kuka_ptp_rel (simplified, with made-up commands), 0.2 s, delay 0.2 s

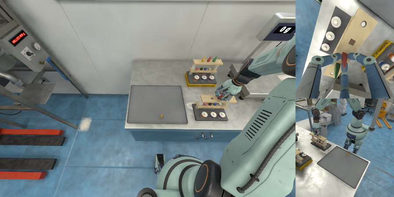R joints 31 31 100 6 41 -35, 434 -263 188, 3 -1 -100, 100 0 3, 20, tips 0 -18 145, 15 9 146, -16 8 146. Torso joints 286. Base. Camera 40 212 781, 52 2 -86, 3 -100 0

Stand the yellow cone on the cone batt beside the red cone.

PTP_REL {A1 -2.96, A2 -4.33, A3 3.87, A4 -0.53, A5 0.52, A6 3.33}
GRIP(24.9)
SET_thumb({thumb_x 0.0, thumb_y -1.6, thumb_z 0.0})
SET_index({index_x 2.2, index_y 1.4, index_z 0.0})
SET_middle({middle_x -1.3, middle_y 0.8, middle_z 0.0})
